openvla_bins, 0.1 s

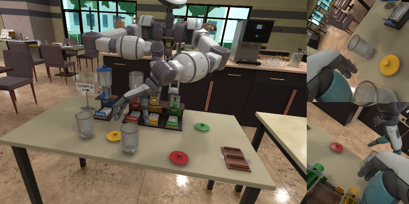R 17 -73 1022, -7 92 39, -12 38 -92, 112, tips 21 -8 153, 29 124 155, 6 125 155. L -97 76 757, -15 99 8, 97 16 -18, 119, tips 21 14 152, 30 -130 153, 6 -127 155. Base. Camera 1316, 6 -91 -41

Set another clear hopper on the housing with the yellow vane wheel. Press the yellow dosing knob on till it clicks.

128 128 128 128 128 128 241 128 128 128 128 128 128 128 128 128 128 128 128 128 128 128 255 128 128 128 128 128 128 128 128 128 128 128 128
